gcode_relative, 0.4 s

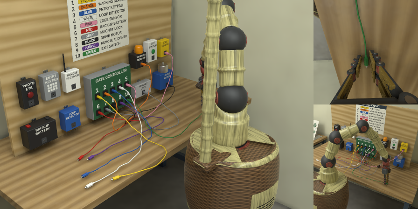R 482 -337 784, 2 -10 -99, 98 20 0, 23. Base. Camera -887 1087 1733, 71 -55 -43, -61 -79 0

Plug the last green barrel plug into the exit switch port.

G91 G1 X0.0 Y0.0 Z-2.6
